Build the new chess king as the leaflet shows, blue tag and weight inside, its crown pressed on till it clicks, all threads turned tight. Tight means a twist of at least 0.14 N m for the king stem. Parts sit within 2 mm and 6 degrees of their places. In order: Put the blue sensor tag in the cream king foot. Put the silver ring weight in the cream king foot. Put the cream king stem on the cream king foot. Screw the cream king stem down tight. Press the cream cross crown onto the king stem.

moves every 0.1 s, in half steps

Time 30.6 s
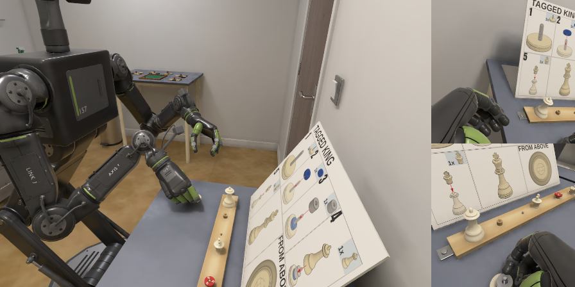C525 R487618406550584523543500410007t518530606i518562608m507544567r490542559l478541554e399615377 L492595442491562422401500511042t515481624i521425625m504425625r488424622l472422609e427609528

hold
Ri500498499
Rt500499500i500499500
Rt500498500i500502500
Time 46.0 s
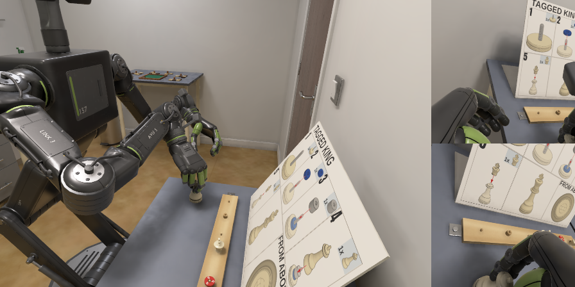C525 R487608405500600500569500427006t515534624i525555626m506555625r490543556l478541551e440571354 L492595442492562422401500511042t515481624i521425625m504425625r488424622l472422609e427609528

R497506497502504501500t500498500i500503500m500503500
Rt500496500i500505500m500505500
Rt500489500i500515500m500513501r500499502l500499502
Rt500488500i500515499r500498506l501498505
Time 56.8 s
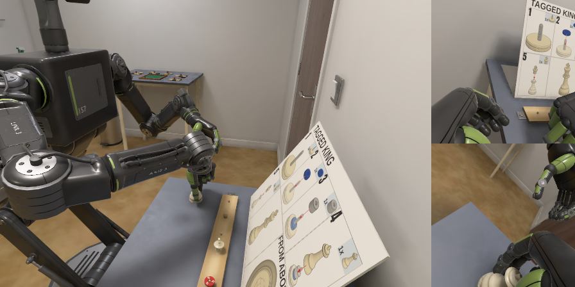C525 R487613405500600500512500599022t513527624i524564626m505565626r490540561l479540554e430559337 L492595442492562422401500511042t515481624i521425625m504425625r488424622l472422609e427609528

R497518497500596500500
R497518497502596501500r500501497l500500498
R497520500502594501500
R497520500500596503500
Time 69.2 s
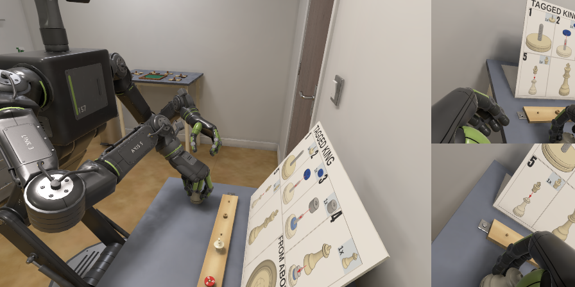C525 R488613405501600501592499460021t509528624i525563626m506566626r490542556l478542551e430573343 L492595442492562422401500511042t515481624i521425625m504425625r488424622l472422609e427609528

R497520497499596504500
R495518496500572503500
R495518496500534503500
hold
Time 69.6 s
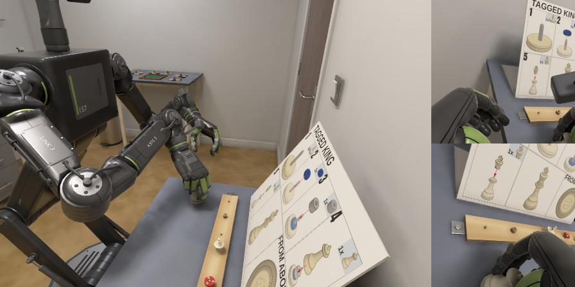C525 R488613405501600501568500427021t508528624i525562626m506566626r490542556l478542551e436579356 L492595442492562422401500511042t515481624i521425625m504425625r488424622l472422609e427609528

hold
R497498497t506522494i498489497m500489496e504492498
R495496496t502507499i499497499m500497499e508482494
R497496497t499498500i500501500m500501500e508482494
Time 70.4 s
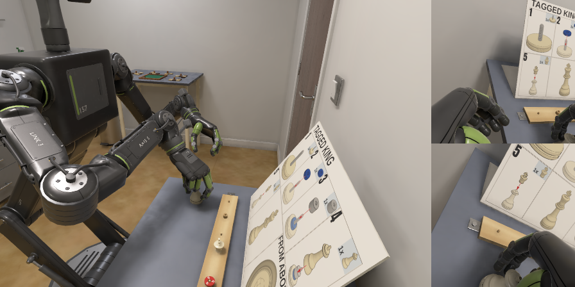C525 R488612405499600500592501461036t511521624i524571626m506573626r490541558l478541551e433572347 L492595442491562422401500511042t515481624i521425625m504425625r488424622l472422609e427609528

R497498497498386499500t505499500r500499505l500498504
R497496500501386498500m500499500r500500503l501498504
R499498502503388500500r500500502l500499504e457446442
R499498502501398498500r500500502
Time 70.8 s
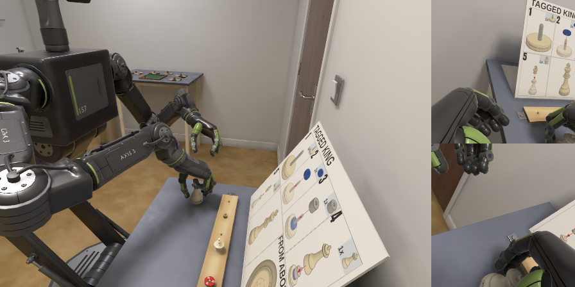C525 R487613404499600499591502541037t514521624i524572626m506573626r490540563l478539557e423563332 L492595442491562422401500511042t515481624i521425625m504425625r488424622l472422609e427609528

R499494502501410498500t501500500r500500502l500501503e495442478
R499496502503418500500r500500502l501500502e509446492
R501494498503422500500r500500502
R500496500501424498500r500500502
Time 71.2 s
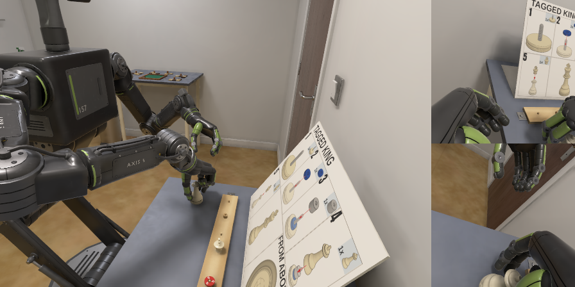C525 R487612404499600500552501585037t515521624i524572626m506573626r490540565l479539560e424554330 L492595442492562422401500511042t515481624i521425625m504425625r488424622l472422609e427608528

R502498501501422498500
R500498503500414500500
R499498502500404500500
R499498502501396498500e563506562
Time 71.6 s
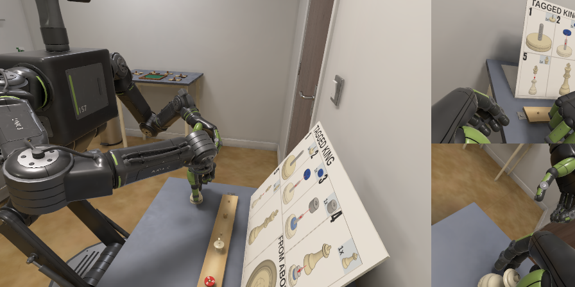C525 R487612404500600500489500599037t515521624i524572626m506573626r490540566l479539560e431556337 L492595442491562422401500511042t515481624i521425625m504425625r488424622l472422609e427608528

R499498502500390500500
R499498502500386500500
R497498503500390500500
R497498500498428499500e542486559
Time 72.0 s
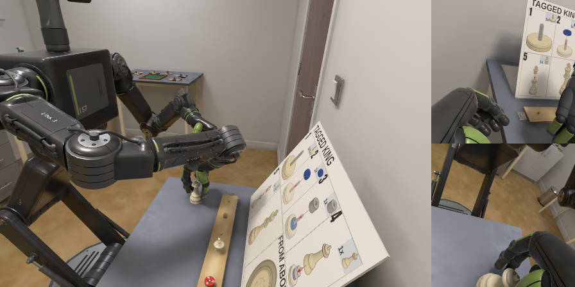C525 R487612405499600502422499563037t515521624i524572626m506573626r490540566l479539560e445556354 L492595442491562422401500511042t515481624i521425625m504425625r488424622l472422609e427609528

R498496499497472500500
hold
hold
hold
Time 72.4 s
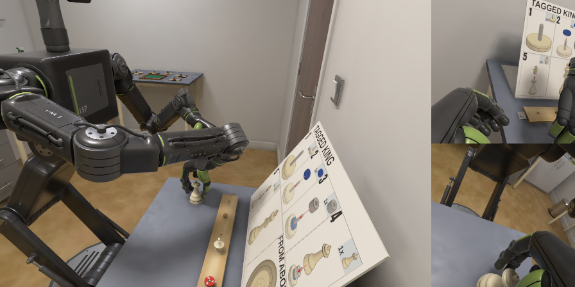C525 R488612404499600500419499558037t515521624i524572626m506573626r490540566l479539560e447555357 L492595442491562422401500511042t515481624i521425625m504425625r488424622l472422609e427609528

hold
R497500500t500505500i500493500m500494500
R497500500
Rt500505500i500492499m500494499
Rt500504500i500492499m500494499
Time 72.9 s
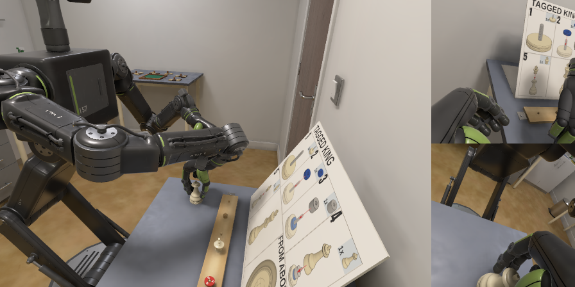C525 R488612405499600500419499559026t515525624i524566626m506567626r490540566l479539560e447555357 L492595442491562422401500511042t515481624i521425625m504425625r488424622l472422609e427609528

Rt500499500i500498500m500494500
R500504500
R500510500t500502499i499497499m500501500
R498512499t501513497i499493498m500497498r500500499l500501499
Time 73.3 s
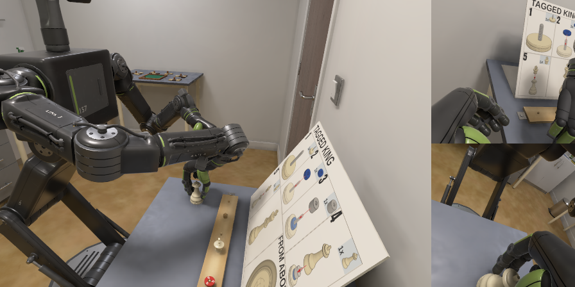C525 R488613405499600500419499559024t515524624i524564626m506563626r490540566l479539560e447555357 L492595442492562422401500511042t515481624i521425625m504425625r488424622l472422609e427609528

R498512499t502524494i498488497m500491496r500500497l500500497
R497512500t503531490i497484495m499487494l501500497
R497514500r500500497l501500497
R497516500m499486494r500500497l501501497
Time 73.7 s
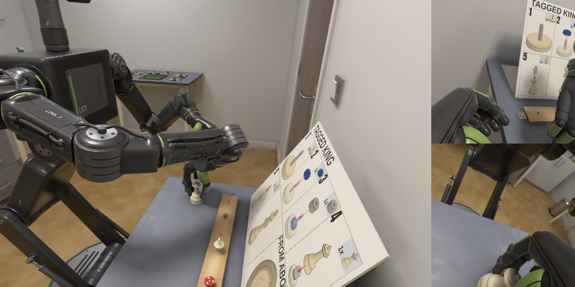C525 R488613405499600500419499559022t514526624i524563626m506563625r490540563l479539557e447555357 L492595442491562422401500511042t515481624i521425625m504425625r488424622l472422609e427609528

R497518500r500500497
Rm500487494r500500497l500500498
Rr500500497l500500498
hold
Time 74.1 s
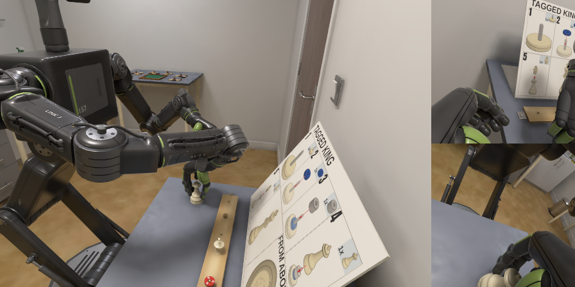C525 R488613405499600500419499559022t514526624i524563626m506563625r490540559l479540554e447555357 L492595442491562422401500511042t515481624i521425625m504425625r488424622l472422609e427609528

R497520500r500501498l500501498
R497526500
R498528499498516499500
R498524499498554499500r499501499l500501499
R498520499500582500500
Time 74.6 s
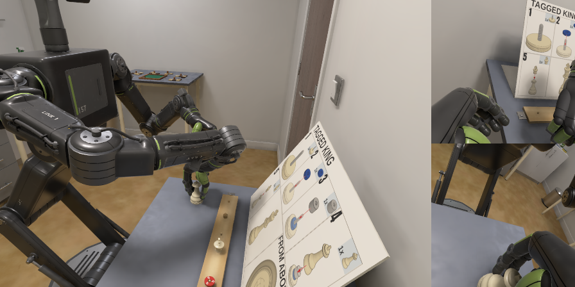C525 R488613405500600500430500572022t514525624i524563626m506563625r490541557l479541552e444556353 L492595442492562422401500511042t515481624i521425625m504425625r488424622l472422609e427609528

R497518497502594501500
R497518497499596502500r500502499
R497518497499596502500
R497518497500594500500
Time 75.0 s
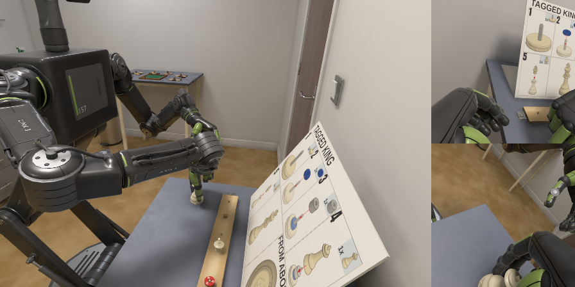C525 R488613405500600500492500600022t512526624i524562626m506564625r490543556l478541551e433559339 L492595442491562422401500511042t515481624i521425625m504425625r488424622l472422609e427609528

R496518499500596500500
R494518498502596501500
R494518498502594501500
R494518498500594503500
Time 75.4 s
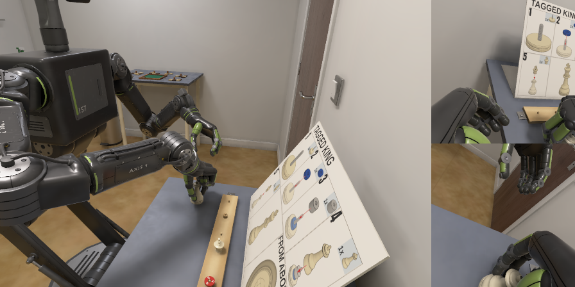C525 R488613405501600500557500582022t510526624i524562626m506564625r490543556l478541551e423557331 L492595442492562422401500511042t515481624i521425625m504425625r488424622l472422609e427609528

R493520499500596503500
R493520499500596503500
R494520500500596503500
R494520500500596503500
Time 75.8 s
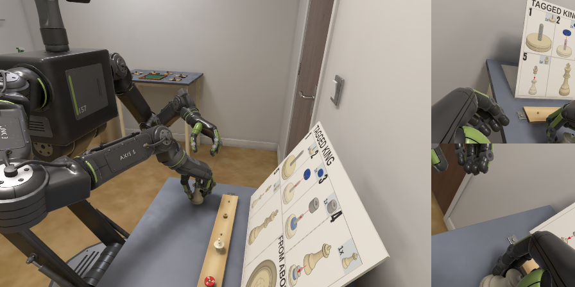C525 R488614405500600500596500527021t509526624i524562626m506564625r490543556l478541551e424562333 L492595442492562422401500511042t515481624i521425625m504425625r488424622l472422609e427609528

R494520500500596503500
R494520500500596503500
R494520500500596503500
R494520500499596504500
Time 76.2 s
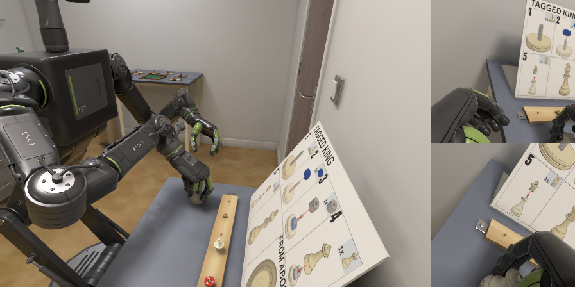C525 R488614404501600501594499466021t508527624i524562626m506564625r490543556l478541551e432571345 L492595442492562422401500511042t515481624i521425625m504425625r488424622l472422609e427609528

R493520502500584506500
R493520502499548504500
R493520502500516503500
hold
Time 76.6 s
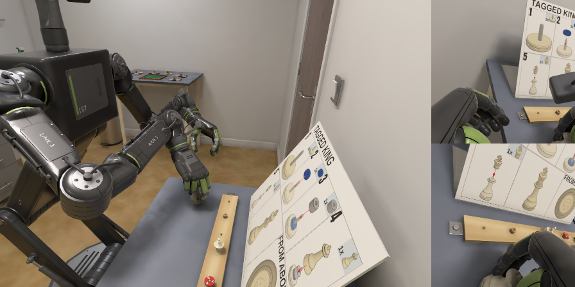C525 R488613404501600500568499427021t508527624i524562626m506565625r490543556l478541551e437576355 L492595442491562422401500511042t515481624i521425625m504425625r488424622l472422609e427609528

hold
R497498500500500503500t506519495i498491497m500490497
R495496503t501505499i500498499m500498499e507488498
R495494503t499498500i500501500m500502500e508482497
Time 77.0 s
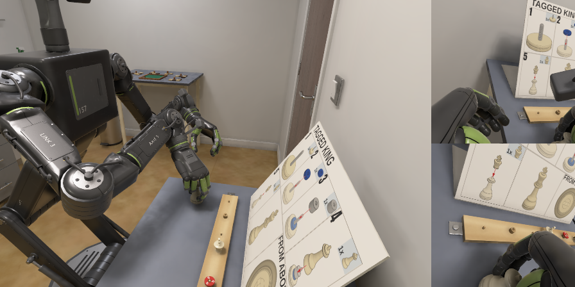C525 R488613404500600500568500427022t509526624i524563626m506564625r490543556l478541551e438575355 L492595442491562422401500511042t515481624i521425625m504425625r488424622l472422609e427609528

R494492500502492501500t499496500i500503500m500504500e503480490
R497492500500454500500t501494500i500508500m500507500r500499501l500500501e484472457
R498494499500412500500t504495500i500509500r500498503l500500503
R497496497500390500500t505498500r500497504l500499503
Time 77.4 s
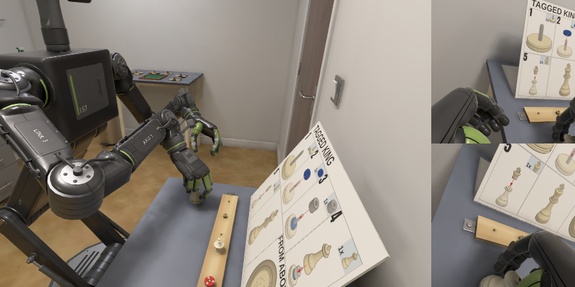C525 R488612405499600500588501452035t510521624i524570626m506571625r490542557l478541552e434569346 L492595442492561422401500511042t515481624i521425625m504425625r488424622l472422609e427609528

R497498497500386500500t504500500r500499506l501498505
R497496500501390498500t503501500l500499503
R497496500501394498500r500500502l500500503
R499496502501402498500r500500502l500500502e473458464
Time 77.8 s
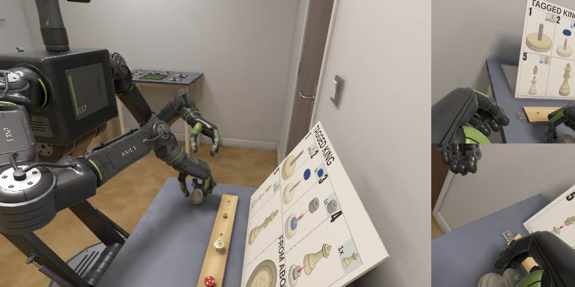C525 R487613405498600499595502530036t514521624i524573626m506572625r490541563l478540557e423562332 L492595442491562422401500511042t515481624i521425625m504425625r488424622l472422609e427609528

R500496500501412498500i500499500r500500502e493448478
R500496500501418498500r500500502e506454492
R501496498501422498500r500500502l501500501
R500498500503424500500
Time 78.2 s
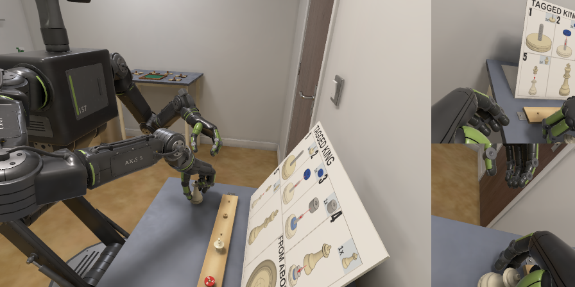C525 R487612404499600499560501580036t514521624i524572626m506572625r490541565l478540559e423554330 L492595442492562422401500511042t515481624i521425625m504425625r488424622l472422609e427609528

R500498500503422500500
R499498502501414498500l500499501
R499496502501406498500
R497498503500398500500e562508560
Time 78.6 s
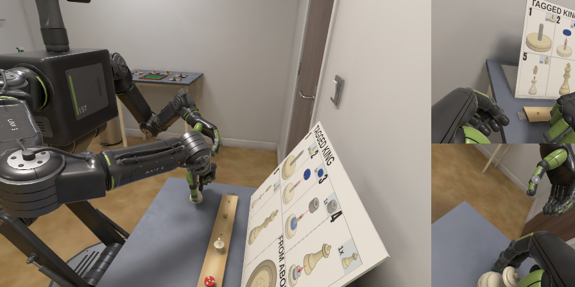C525 R488612404500600500502500600036t514521624i524572626m506572625r490541566l479539560e430557336 L492595442492562422401500511042t515481624i521425625m504425625r488424622l472422609e427609528

R499498504500390500500
R499498502498386499500
R499498502498388499500e564488589
R497498500497420500500
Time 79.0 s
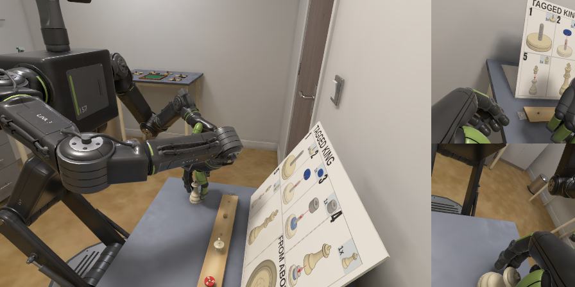C525 R488612405500600501429499570036t514521624i524572626m506572625r490541566l479539560e444556353 L492595442491562422401500511042t515481624i521425625m504425625r488424622l472422609e427609528

R497496500497464500500
R497498497
hold
hold
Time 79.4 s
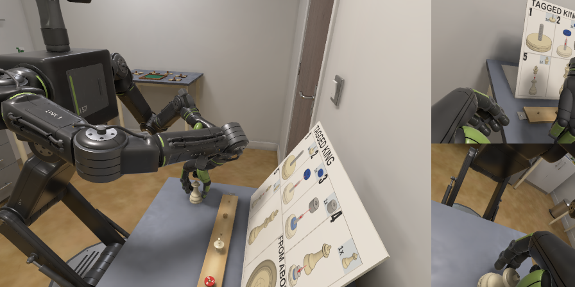C525 R487612405500600500418500558036t514521624i524572626m506572625r490541566l479539560e447555357 L492595442491562422401500511042t515481624i521425625m504425625r488424622l472422609e427609528

hold
Rt501504501i500494500m500496501
R499500502
R499500502t500504500i500494500m500495500
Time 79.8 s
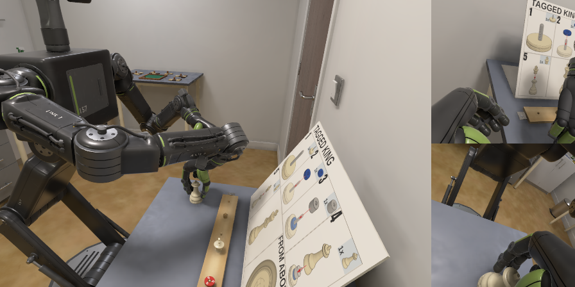C525 R488612405500600500418500558028t515524625i524567626m506568626r490541566l479539560e447555357 L492595442491562422401500511042t515481624i521425625m504425625r488424622l472422609e427609528

Rt500505500i500494500m500494500
R498500499t500505500i500494500m500494500
R498508499t500499500i499499500m500494500
R497518500500512500500t500503499i499496499m500498499
